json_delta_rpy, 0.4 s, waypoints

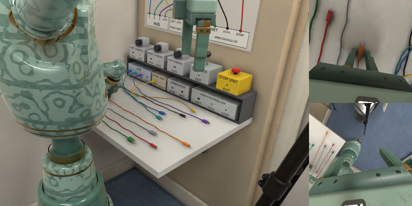R 349 -298 451, 0 0 -100, 0 -100 0, 110. L 112 475 15, -30 40 -87, 79 62 1, 29. Base. Camera 205 -860 611, 11 90 -43, 99 -10 4

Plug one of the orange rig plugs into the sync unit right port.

{"right": {"position": {"x": -0.1, "y": 0.1, "z": 0.0}}, "left": {"position": {"x": 0.1, "y": -0.1, "z": -1.2}, "rotation": {"roll": -0.1, "pitch": -0.1, "yaw": 0.0}, "grip": 0.00}, "base": {"forward": 0.1, "left": 0.1, "turn_left": 0.0}}
